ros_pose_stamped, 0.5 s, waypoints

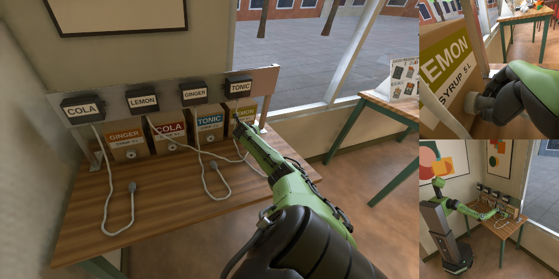R 488 -727 56, 61 -32 -72, -46 -89 0, 20, tips 13 28 124, 24 63 125, 7 64 126, -10 43 56. Base. Head -46 40. Camera 104 -60 631, 53 -55 -64, -72 -70 0
pose: {position: {x: 0.4879, y: -0.7273, z: 0.0560}, orientation: {x: 0.902, y: -0.222, z: 0.361, w: 0.086}}
gripper: {position: 0.0202}
thumb: {thumb_x: 0.0131, thumb_y: 0.0284, thumb_z: 0.1237}
index: {index_x: 0.0235, index_y: 0.0631, index_z: 0.1254}
middle: {middle_x: 0.0068, middle_y: 0.0641, middle_z: 0.1256}
ring: {ring_x: -0.0100, ring_y: 0.0430, ring_z: 0.0556}
base: {forward: 0.0000, left: 0.0000, turn_left: 0.000}
head: {pan: -0.800, tilt: 0.701}

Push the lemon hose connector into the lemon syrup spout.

pose: {position: {x: 0.4939, y: -0.7257, z: 0.0559}, orientation: {x: 0.902, y: -0.214, z: 0.365, w: 0.085}}
gripper: {position: 0.0055}
thumb: {thumb_x: 0.0183, thumb_y: 0.0624, thumb_z: 0.1098}
index: {index_x: 0.0210, index_y: 0.0452, index_z: 0.1190}
middle: {middle_x: 0.0057, middle_y: 0.0463, middle_z: 0.1179}
base: {forward: 0.0003, left: 0.0000, turn_left: 0.002}
head: {pan: -0.799, tilt: 0.701}
